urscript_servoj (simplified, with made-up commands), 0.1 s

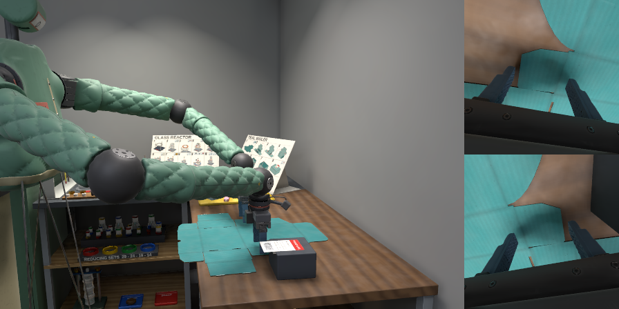R joints 67 30 -85 81 72 -78 43, 855 -99 29, 0 4 -100, 17 -98 -4, 79. L joints 79 39 -105 91 81 -66 65, 807 185 29, 1 -4 -100, 16 -99 4, 79. Torso joints 765. Base. Camera 790 -1261 503, -2 99 -15, 100 1 -2
right: servoj([1.1616, 0.5149, -1.4877, 1.4208, 1.2543, -1.3610, 0.7462])
right: rq_move(72)
left: servoj([1.3740, 0.6742, -1.8373, 1.5897, 1.4076, -1.1434, 1.1301])
left: rq_move(71)
set_torso([0.765])
set_base([0.000, 0.000, 0.0000])

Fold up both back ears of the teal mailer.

right: servoj([1.1478, 0.5079, -1.4901, 1.4059, 1.2454, -1.3467, 0.7411])
left: servoj([1.3613, 0.6661, -1.8432, 1.5749, 1.4010, -1.1288, 1.1283])
set_base([0.000, 0.000, 0.0002])
